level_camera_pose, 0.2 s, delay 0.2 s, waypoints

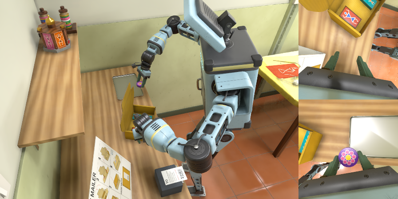R -65 970 1237, -27 95 -16, -49 1 87, 57. L -24 952 720, 3 96 26, 97 -9 22, 55. Base. Camera 1095, 0 67 74, 100 0 0
R484742559473595484451501587057 L494738430503596526597491522055 B500500500

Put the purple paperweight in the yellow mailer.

R494737537477595480436501577054
